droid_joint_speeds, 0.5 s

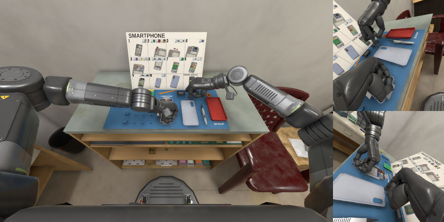R joints 66 49 -66 92 113 -50 -49, 506 -121 64, 9 33 -94, 24 91 34, 0, tips 21 45 80, 18 48 125, 6 44 75, -10 40 66, -23 39 60. L joints 93 30 -109 114 57 -39 64, 404 -29 10, -16 -19 -97, -76 65 0, 0, tips 17 -36 107, 19 -54 107, 7 -44 68, -10 -41 60, -22 -40 55. Torso joints 292. Base. Head 0 50. Camera 89 -1 495, 61 0 -79, 0 -100 0

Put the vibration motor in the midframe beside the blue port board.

[0.00, 0.00, 0.00, 0.00, 0.00, 0.00, 0.00, 1.00, 0.000, 0.000, 0.000, 0.000, 0.000, 0.000, 0.000, 0.000, 0.000, 0.000, 0.000, 0.000, 0.000, 0.000, 0.000, 0.00, 0.00, 0.00, 0.00, 0.01, 0.00, -0.01, 1.00, 0.000, 0.000, -0.001, 0.000, 0.000, 0.000, 0.000, 0.000, -0.002, -0.002, -0.002, -0.003, 0.002, 0.000, -0.002, 0.000, 0.000, 0.000, 0.000, 0.00, 0.00]
